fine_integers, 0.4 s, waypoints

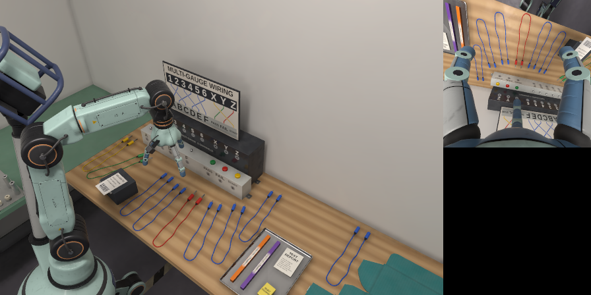R 340 -63 376, 0 0 -100, 0 100 0, 142, tips 0 -82 147, 71 41 147, -71 41 147. Base. Camera -38 -898 1186, 44 62 -65, 80 -60 -3
34038,-6281,37568,-1,31409,-2,14210,0,-8181,14668,7072,4076,14674,-7072,4075,14675,0,0,0

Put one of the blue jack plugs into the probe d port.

34242,-6261,27639,1,31415,1,14210,0,-8180,14669,7070,4075,14675,-7071,4074,14675,4,0,0
